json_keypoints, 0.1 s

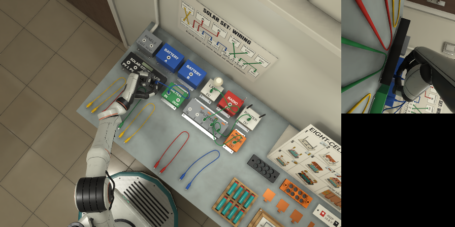R 664 391 51, 80 -47 -37, 52 85 6, 0, tips 22 51 155, 26 79 158, 10 64 89, -14 61 79, -31 59 72. Base. Camera 441 90 1404, 12 11 -99, 71 -70 1
{"arm": {"points": [567.5, 447.5, 95.4, 658.4, 382.8, 50.0, 668.8, 399.8, 51.2], "thumb": [22.3, 51.1, 154.9], "index": [25.9, 79.2, 157.8], "middle": [9.6, 64.4, 88.9], "ring": [-14.1, 61.1, 79.5], "little": [-31.0, 59.3, 72.3]}, "base": [0.0, 0.0, 0.000]}

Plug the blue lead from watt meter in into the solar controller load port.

{"arm": {"points": [567.9, 447.4, 94.9, 656.5, 379.0, 49.4, 671.6, 403.5, 51.1], "thumb": [23.3, 43.1, 154.9], "index": [24.9, 89.2, 156.8], "middle": [9.6, 62.4, 94.9], "ring": [-14.1, 58.1, 83.5], "little": [-30.0, 57.3, 76.3]}, "base": [-0.2, 0.1, 0.000]}
